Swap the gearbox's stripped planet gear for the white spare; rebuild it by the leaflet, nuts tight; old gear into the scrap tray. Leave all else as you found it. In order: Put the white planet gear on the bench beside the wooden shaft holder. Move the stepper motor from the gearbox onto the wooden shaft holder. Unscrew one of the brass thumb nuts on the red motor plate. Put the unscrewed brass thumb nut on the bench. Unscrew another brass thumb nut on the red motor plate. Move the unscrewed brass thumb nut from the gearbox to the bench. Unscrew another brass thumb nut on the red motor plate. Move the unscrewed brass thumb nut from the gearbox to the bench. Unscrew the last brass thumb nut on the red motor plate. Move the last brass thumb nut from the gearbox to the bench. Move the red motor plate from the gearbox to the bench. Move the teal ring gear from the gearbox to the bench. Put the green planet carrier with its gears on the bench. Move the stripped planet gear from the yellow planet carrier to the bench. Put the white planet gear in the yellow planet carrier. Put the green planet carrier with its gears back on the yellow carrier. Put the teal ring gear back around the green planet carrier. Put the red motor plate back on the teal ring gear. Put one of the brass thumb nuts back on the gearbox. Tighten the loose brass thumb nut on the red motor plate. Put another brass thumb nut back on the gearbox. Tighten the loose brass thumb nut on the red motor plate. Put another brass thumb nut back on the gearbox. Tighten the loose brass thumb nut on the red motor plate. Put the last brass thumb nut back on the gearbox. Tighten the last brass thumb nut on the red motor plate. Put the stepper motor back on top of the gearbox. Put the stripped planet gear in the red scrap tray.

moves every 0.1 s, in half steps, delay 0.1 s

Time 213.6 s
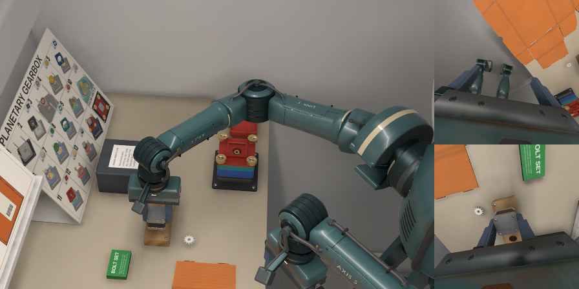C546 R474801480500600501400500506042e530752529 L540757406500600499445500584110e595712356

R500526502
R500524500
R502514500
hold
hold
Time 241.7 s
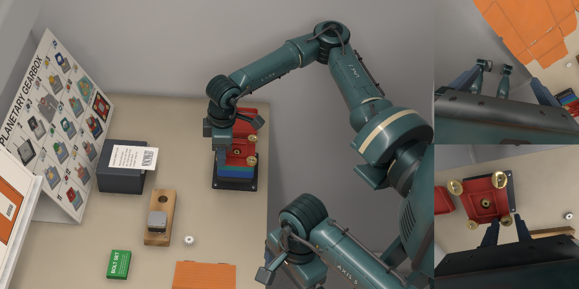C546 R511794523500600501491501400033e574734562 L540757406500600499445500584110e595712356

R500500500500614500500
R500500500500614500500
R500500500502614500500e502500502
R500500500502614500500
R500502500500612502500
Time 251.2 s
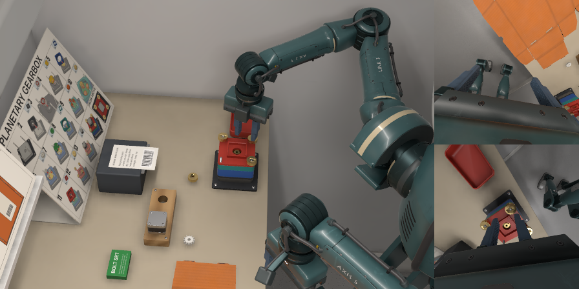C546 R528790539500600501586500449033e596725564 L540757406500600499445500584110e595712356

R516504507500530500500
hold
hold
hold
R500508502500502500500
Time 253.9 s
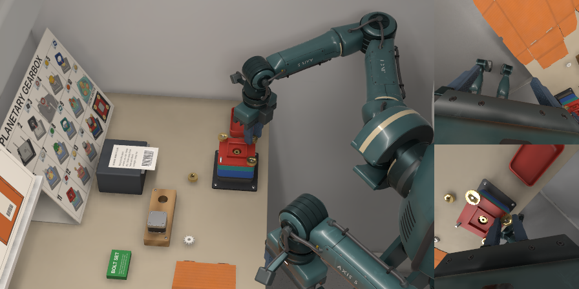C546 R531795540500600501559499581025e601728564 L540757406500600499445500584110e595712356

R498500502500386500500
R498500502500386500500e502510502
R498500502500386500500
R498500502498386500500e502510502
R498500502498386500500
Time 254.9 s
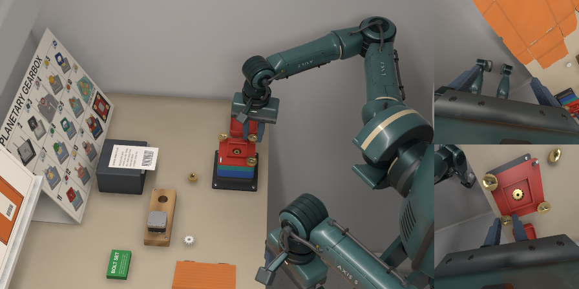C546 R531795540500600501400500509025e602732565 L540757406500600499445500584110e595712356

R498500500498386498500
R498500500500386498500e500506502
R498500500500386500500
R498500500500386500500
R500500500500386500500e500506500
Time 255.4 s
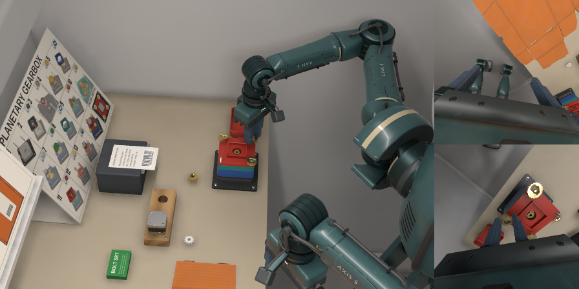C546 R531795540501600501443501418025e601734565 L540757406500600499445500584110e595712356

R500500500500394500500
R500500500500434500500
R500500500500476500500
hold
hold
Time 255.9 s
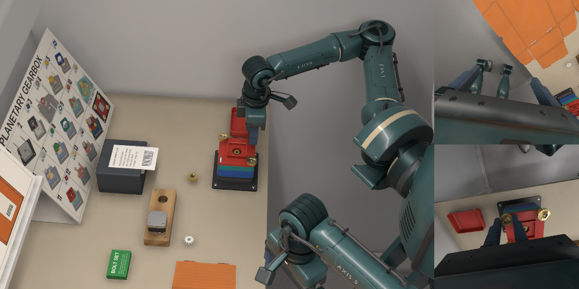C546 R531795540500600501501501400025e602734565 L540757406500600499445500584110e595712356

R500500500500500500510
R500500500500500500508
hold
hold
R500500500500508500500
R500500500500546500500e498502500
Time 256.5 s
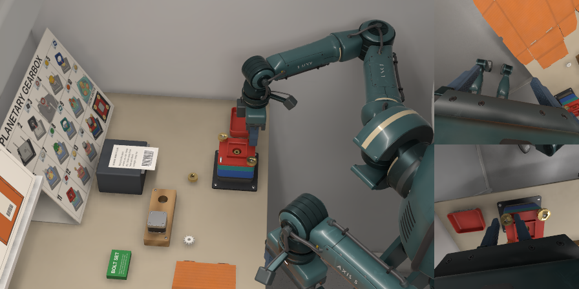C546 R531795540500600501501501400033e602734565 L540757406500600499445500584110e595712356

R500500500500590500500
R500500502500610500500e500498500
R500500502500614500500
R500500500500614500500e500498500
R500500500500614500500
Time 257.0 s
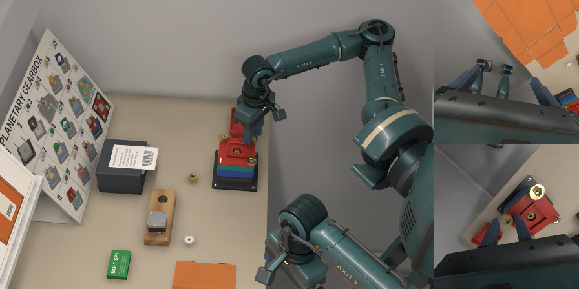C546 R531795541501600501432501427033e601734565 L540757406500600499445500584110e595712356

R500500500502614500500e500496500
R500500500502616500500
R500500498500614502500e498496498
R500500500500614502500
R500502500500614500500e502494500
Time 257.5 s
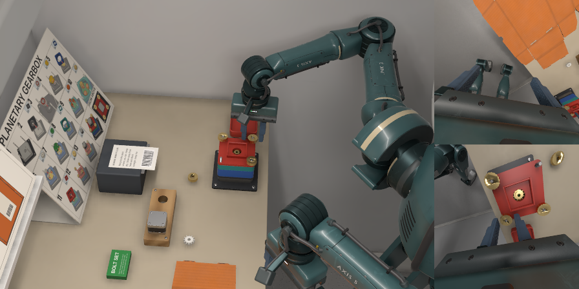C546 R531795541501600501403501524033e601732565 L540757406500600499445500584110e595712356

R500500500500614500500
R500500500502614500500e500496500
R500500500502614500500
R500500500500614500500e502496500
R500500500500614502500
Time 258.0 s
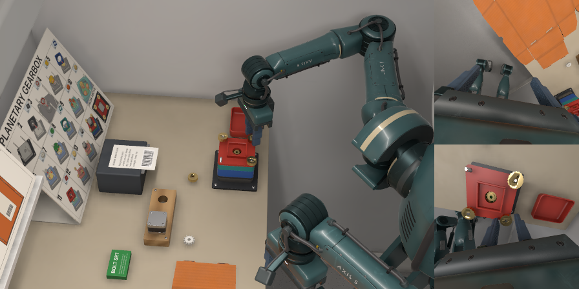C546 R531795541501600501474499596033e601730565 L540757406500600499445500584110e595712356

R500500500502614500500e500496500
R500500500502614500500
R498500500500614500500
R500500500500614500500e498490498
R500500500502616500500
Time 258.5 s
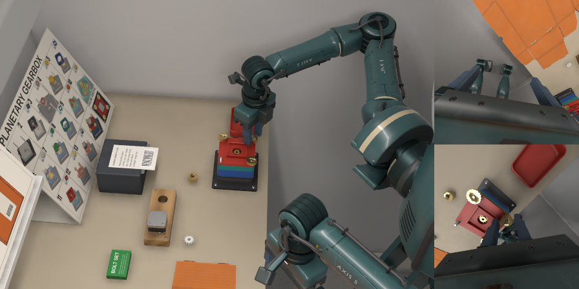C546 R531795541501600501571499570033e601728564 L540757406500600499445500584110e595712356

R500500500502616500500e502494500
R500500498500614502500
R500502500500606502480e500494498
R500500500500566500500
R500500500500526500500
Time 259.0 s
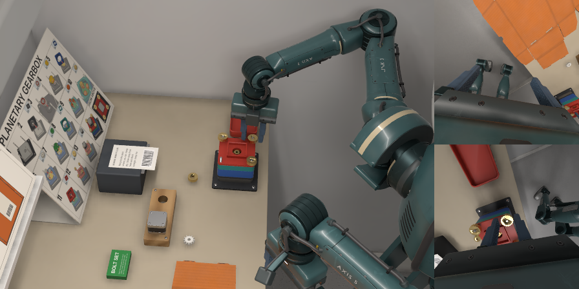C546 R531795540500600501596500474029e601726564 L540757406500600499445500584110e595712356

hold
R498500500500492500500
R498500500500452500500
R498500500500408500500e500510502
R498500500500388500500
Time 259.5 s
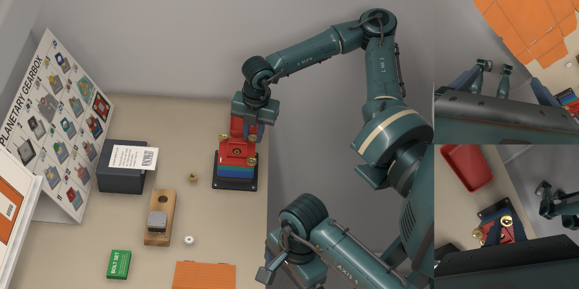C546 R531795540501600501597500476023e601725564 L540757406500600499445500584110e595712356

R498500500500384500500e500512502
R498500500500384500500
R498500500500384498500e502512504
R500500500500382498500
R500500502500382498500
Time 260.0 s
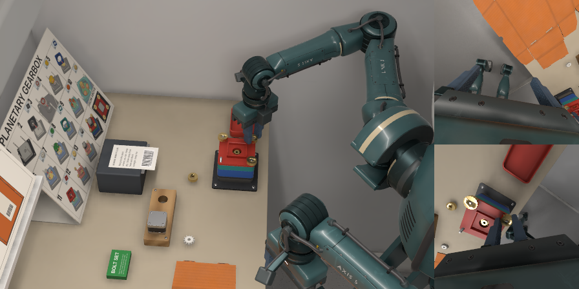C546 R531795540500600501570499572023e601728564 L540757406500600499445500584110e595712356

R500500502498384500500e498510500
R500500502498386500500
R500500502500386500500e502514502
R500500502500386500500
R500500502500386498500
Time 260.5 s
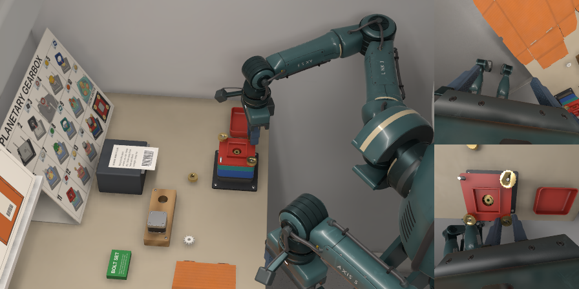C546 R531795540500600501470499595023e601731565 L540757406500600499445500584110e595712356

R500500502500386498500e496504500
R498500502498386498500
R498500502498386500500e502512502
R498500502500386500500
R498500502500386500500e498506500
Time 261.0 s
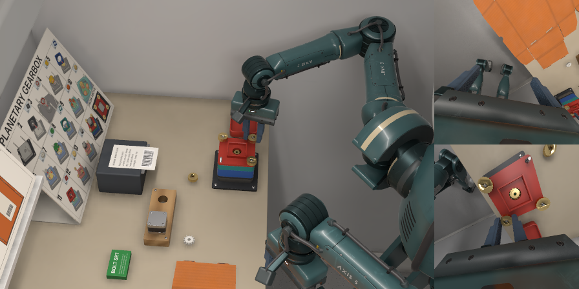C546 R531795540501600501402500521023e601732565 L540757406500600499445500584110e595712356

R498500502500386500500
R498500502500386500500e502512502
R498500502500386500500
R498500502500384500500
R498500502500384500500e498506500
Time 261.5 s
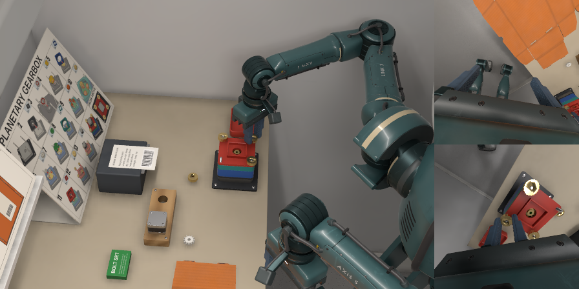C546 R531795540500600501434501425023e602734565 L540757406500600499446500584110e595712356

R498500502500394498500
R498500502500434498500
R498500502500476500500
hold
hold
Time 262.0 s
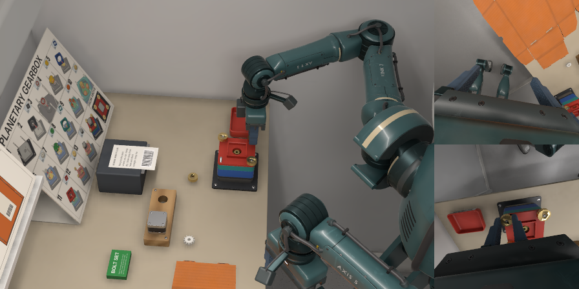C546 R531795540501600501501501400023e601734565 L540757406500600499445500584110e595712356

R498500502500500500510
hold
hold
hold
R500500498500508500500
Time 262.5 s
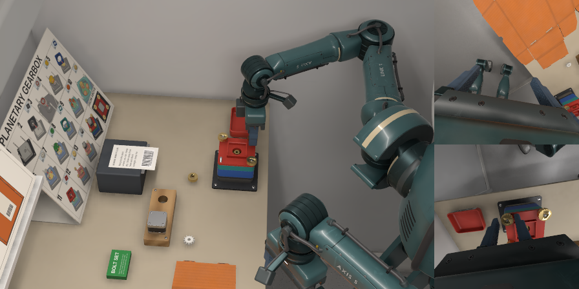C546 R531795541501600501502501400033e601734565 L540757406500600499445500584110e595712356

R500500498500548500500e500502500
R500500500500590502500
R500500502502610502500e504496500
R500500500500612500500
R500500500500614500500e500496500
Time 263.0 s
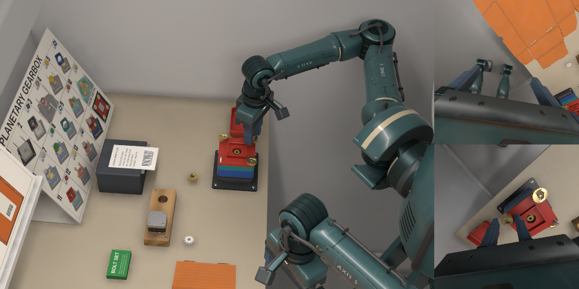C546 R531795541500600501440501420033e601734565 L540757406500600499445500584110e595712356

R500500500500614500500
R500500500500614500500e500498500
R500500500500614500500
R500500500502614500500e500498500
R500500500502614500500
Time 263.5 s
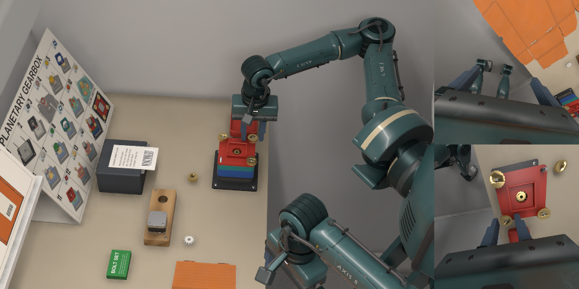C546 R531795541501600501401501513033e601732565 L540757406500600499445500584110e595712356

R500500500500614502500e504498500
R500500500500612502500
R502500500500612500500
R500500500502614500500e496492498
R500500500502614500500
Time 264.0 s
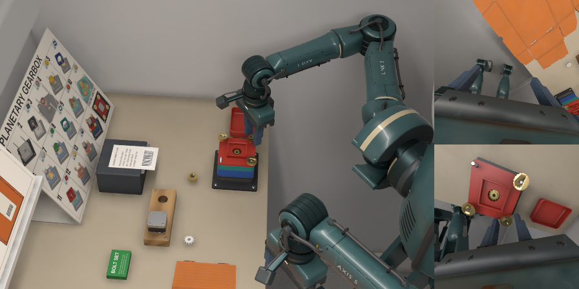C546 R531795541501600501462500592033e601730565 L540757406500600499445500584110e595712356

R500500500500614500500e502496500
R500500500500614500500
R500500500502614500500e500496500
R500500498502614500500
R500500498500614502500e500494498
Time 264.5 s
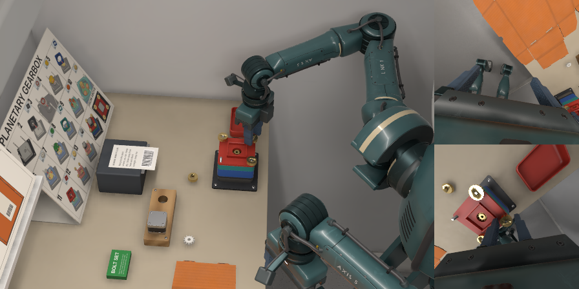C546 R531795541501600501562498578033e601729564 L540757406500600499445500584110e595712356

R500500500500614502500
R500500500500614500500e496492498
R500500500500612500500
R500502500500614500500e498492498
R500500500502614500500
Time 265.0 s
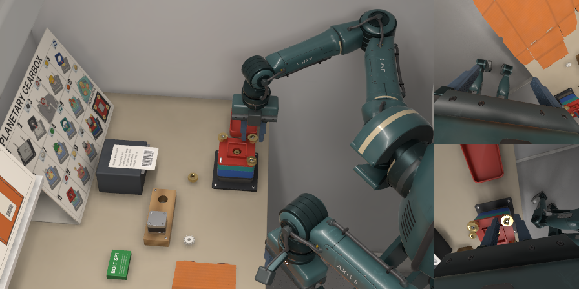C546 R531795540500600501599500485033e601726564 L540757406500600499445500584110e595712356

R498500500502606500480e498496500
R500500500500566500500
R500500502500524500500
R500500502500504500500
R500500502500492500500
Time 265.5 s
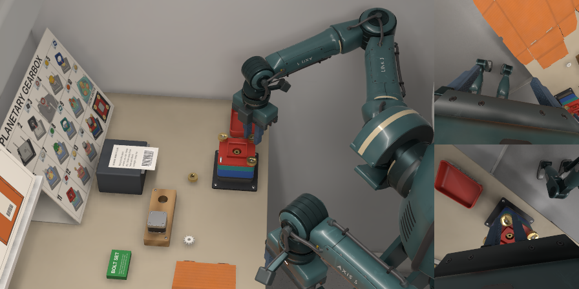C546 R531795540501600501572500430023e600725564 L540757406500600499445500584110e595712356

R500500502500452500500
R500500502500410500500
R500500502500390500500e502512502
R500500502500386500500
R500500502500386500500
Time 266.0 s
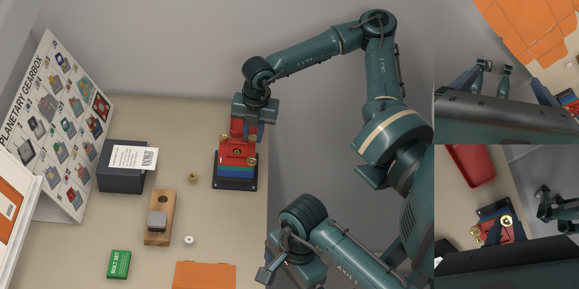C546 R531795540501600501599500487023e601726564 L540757406500600499445500584110e595712356

R498500502500384498500e502510504
R498500502500384498500
R498500502500384500500e500512502
R498500502500384500500
R498500502500384500500e502510502
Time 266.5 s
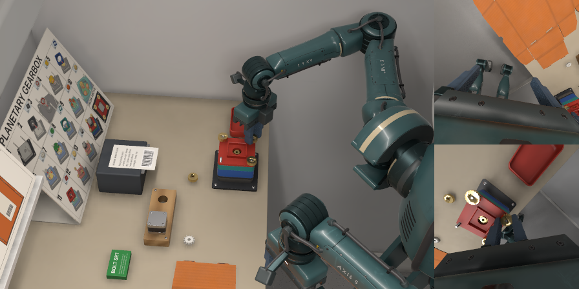C546 R531795540501600501560499580023e601729564 L540757406500600499445500584110e595712356

R498500502498384500500
R498500502498384500500e502512502
R498500502500384500500
R498500502500384500500
R498500502498384500500e498508500
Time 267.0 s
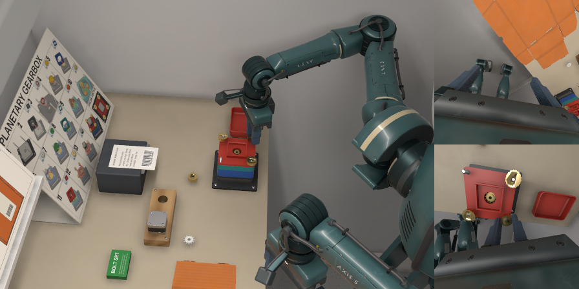C546 R531795540501600501459499591023e601731565 L540757406500600499445500584110e595712356

R498500502498384500500
R498500502500384500500e498508500
R498500500500384498500
R498500500500384498500e498510502
R498500500500384498500
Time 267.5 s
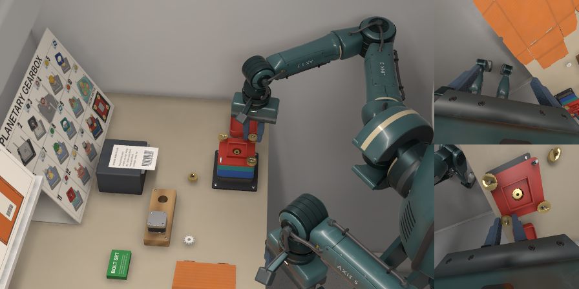C546 R531795541501600501400500510023e601732565 L540757406500600499445500584110e595712356

R498500500498384498500e498510502
R498500500498386498500
R500500500500388500500
R500500500500386500500e500504500
R500500500500386500500
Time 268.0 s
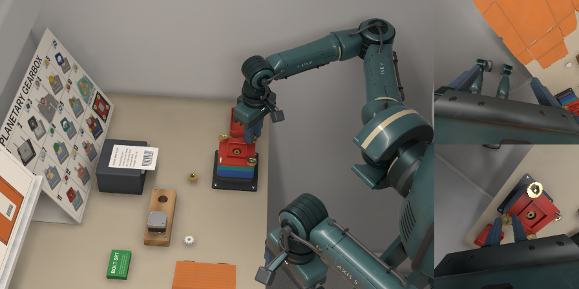C546 R531795540501600501443501418023e601733565 L540757406500600499445500584110e595712356

R500500500500394500500e498508500
R500500502500432500500
hold
hold
hold
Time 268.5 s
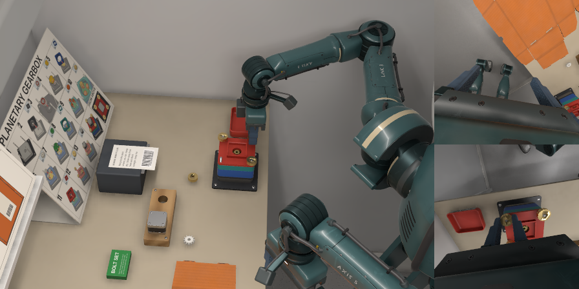C546 R531795540500600501502501400023e601735565 L540757406500600499445500584110e595712356

R500500502500500500510
hold
R500500500
hold
R500500500500526500500
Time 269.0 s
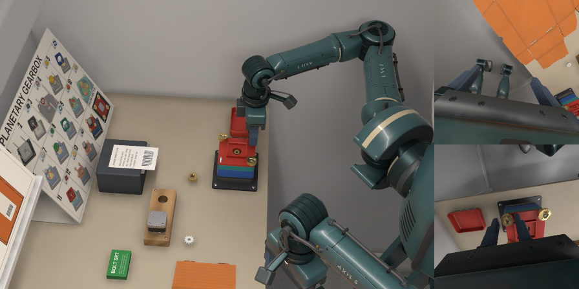C546 R531795541500600501502501400033e602735565 L540757406500600499445500584110e595712356

R500500500500572500500e500498500
R500500500500604500500
R500500500500614500500e500498500
R500500500500614500500
R500500500500614500500e500498500
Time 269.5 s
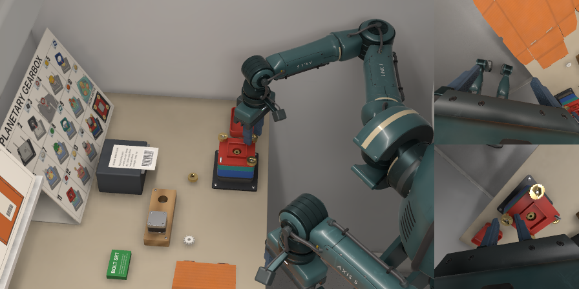C546 R531795541501600501432501427033e601734565 L540757406500600499445500584110e595712356

R500500500500616500500
R500500500502616500500e500496500
R500500500502616500500
R500500500500616502500e500494498
R500500500500614502500
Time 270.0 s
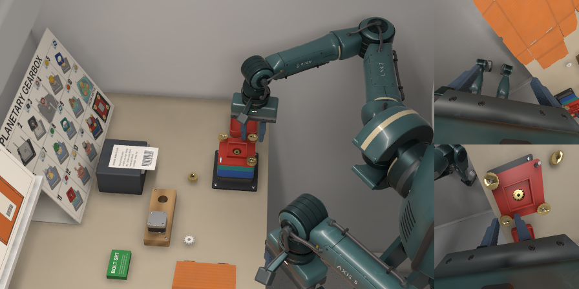C546 R531795541501600501403501525033e601732565 L540757406500600499445500584110e595712356

R500500500500614500500e500496500
R500500500500616500500
R500502500502616500500e500496500
R502502500502614500500
R500500498500614500500e502496500
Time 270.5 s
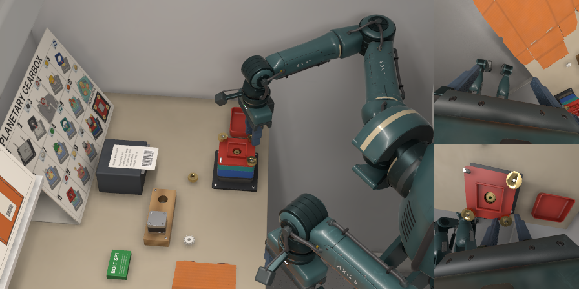C546 R531795541501600501476499597033e601731565 L540757406500600499445500584110e595712356

R500498500500616502500
R500500500502616500500e500496500
R500500500502616500500
R498500500500616500500
R500500500500616500500e498490498
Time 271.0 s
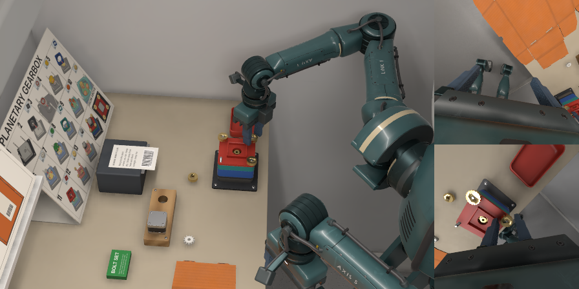C546 R531795541501600501574499568033e601729564 L540757406500600499445500584110e595712356

R500500500500614500500
R500500500502588500480e500496500
R500500500502544500500
hold
hold
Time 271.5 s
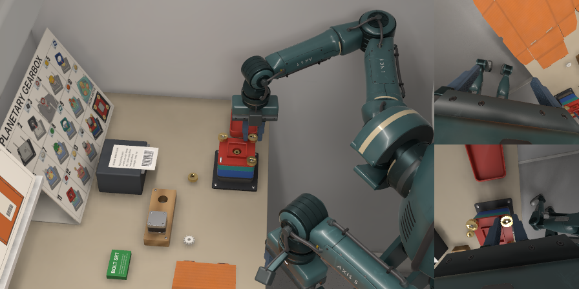C546 R531795541501600501600499501024e601727564 L540757406500600499445500584110e595712356

hold
hold
R498500500498474500500
R498500500498428500500
R498500500498396500500e502510502
R498500500500386500500
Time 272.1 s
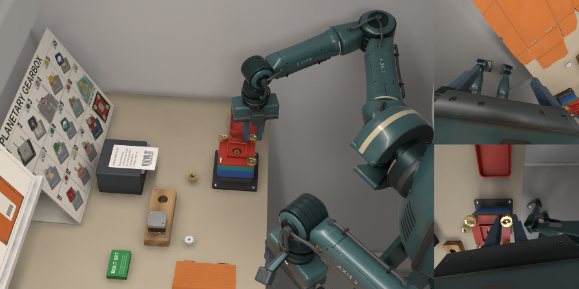C546 R531795541501600501597499525023e601727564 L540757406500600499445500584110e595712356

R500500500498384500500e502512502
R500500500498384500500
R500500502498384500500e504510502
R500500502498386500500
R500500502500386500500e502512502
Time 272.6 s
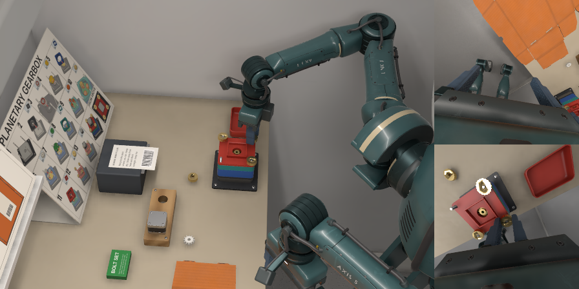C546 R531795540501600501525499597023e601730565 L540757406500600499445500584110e595712356

R500500502500386500500
R500500502500384500500
R500500504500384500500e500508500
R500500504498384498500
R500500504500386498500
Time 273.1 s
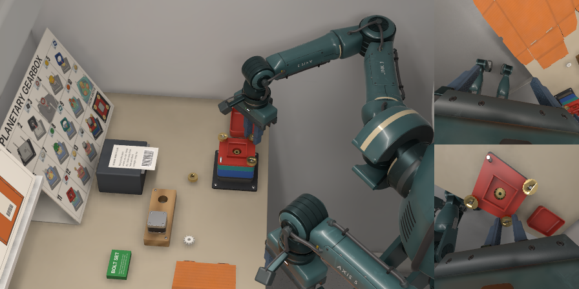C546 R531795540500600501427500568023e601732565 L540757406500600499445500584110e595712356

R498500504500386500500e502510502
R498500504500386500500
R498500504500384500500
R498500504500384500500e498506500
R496500504500386500500
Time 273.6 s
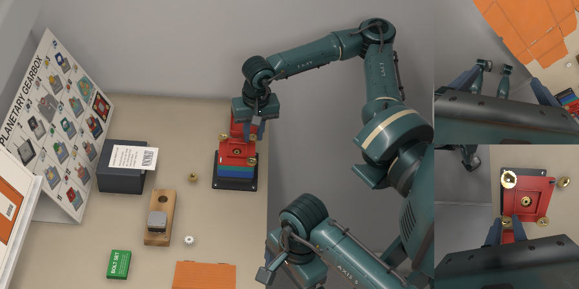C546 R531795540501600501405501469023e601733565 L540757406500600499445500584110e595712356

R496500504500386500500e496508500
R496500504500384500500
R496500504500384500500e496508500
R496500502500410500500
R496500502500456502500
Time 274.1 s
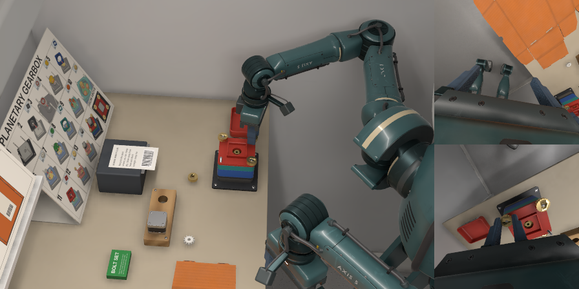C546 R531795540501600501482501402023e601735565 L540757406500600499445500584110e595712356

hold
hold
R496500502500502500510
hold
hold
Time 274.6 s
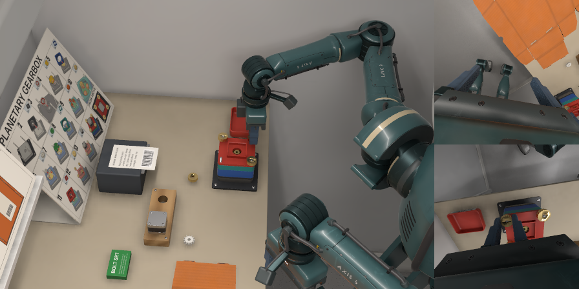C546 R531794541501600501502501400028e601735565 L540757406500600499445500584110e595712356

R500500500500500502500
R500500500500508502500
R500502500500546500500
R500502500500588500500e500500500
R500500500502610500500
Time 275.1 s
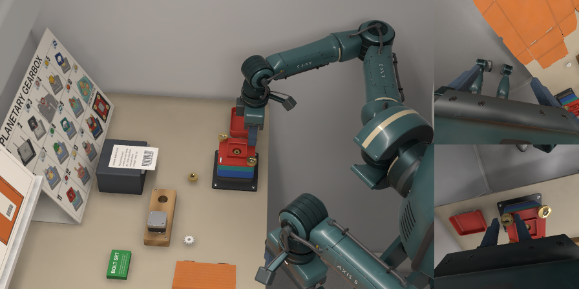C546 R531795541501600501487501401033e601734565 L540757406500600499445500584110e595712356

R500500500502614500500e500494500
R500500500500614500500
R500500500500614502500e504498500
R500500500500614500500
R500500500500612500500e500496500
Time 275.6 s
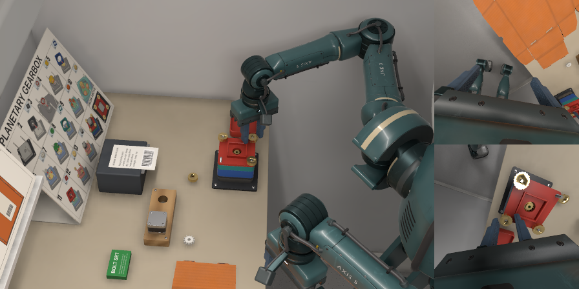C546 R531795541501600501408501461033e601733565 L540757406500600499445500584110e595712356

R500500500502612500500
R502500500502614500500e502496500
R500500500500614502500
R500500500500614502500e500496498
R500500500500614500500
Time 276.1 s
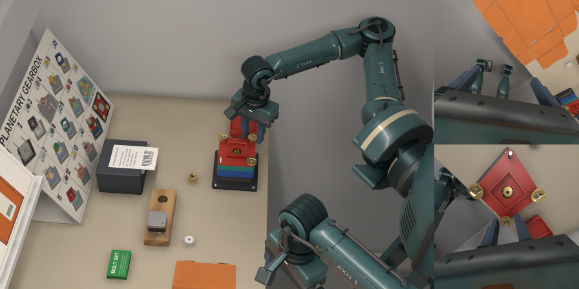C546 R531795541501600501421500561033e601732565 L540757406500600499445500584110e595712356

R500500498500612500500e500496500
R500500500502612500500
R500500500502614500500e500494500
R500500500500614500500
R500500500500614502500e500494498
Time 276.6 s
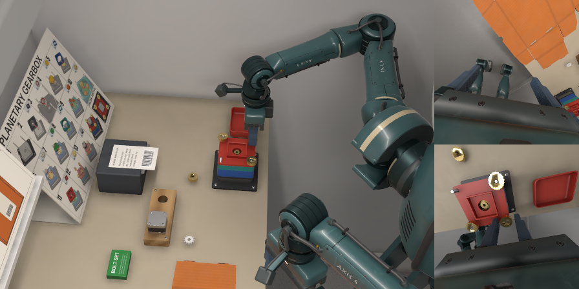C546 R531795541501600501514499599033e601730565 L540757406500600499445500584110e595712356

R500500500502614500500
R500500500502614500500e496492498
R500500500500614500500
R500500500500614502500e500494498
R500500500500612500500
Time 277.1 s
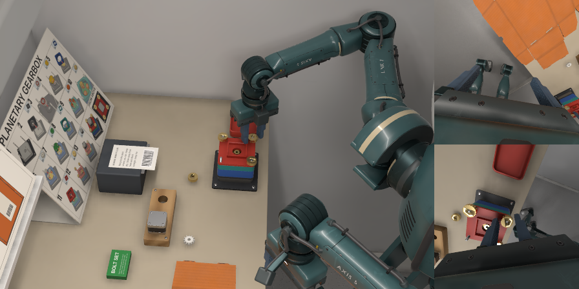C546 R531795541501600501593499536033e601727564 L540757406500600499445500584110e595712356

R500500500500612500500e496494498
R500500500502614500500
R500500500502606500480e496494498
R500500500500566500500
R498500500500524500500
